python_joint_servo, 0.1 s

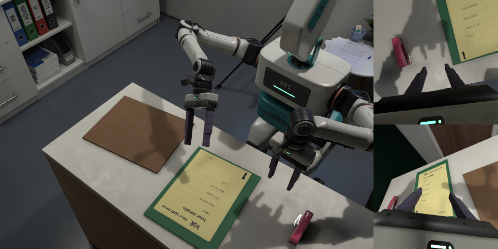R joints 119 40 -98 102 -90 50 79, 589 -55 116, 62 47 -63, 4 -82 -57, 90. L joints 118 41 -91 87 -73 105 -129, 489 228 78, 7 0 -100, 5 -100 0, 60. Torso joints 97. Base. Camera 1146 480 1026, -47 -50 -73, -71 70 -1
right.servo_j([2.078, 0.702, -1.716, 1.773, -1.577, 0.881, 1.372])
right.gripper.move(0.090)
left.servo_j([2.057, 0.714, -1.593, 1.512, -1.268, 1.834, -2.255])
left.gripper.move(0.060)
torso.move(0.097)
base.move(0.000, 0.000, 0.000)

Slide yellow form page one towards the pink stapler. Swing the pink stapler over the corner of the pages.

right.servo_j([2.076, 0.610, -1.717, 1.702, -1.585, 0.902, 1.253])
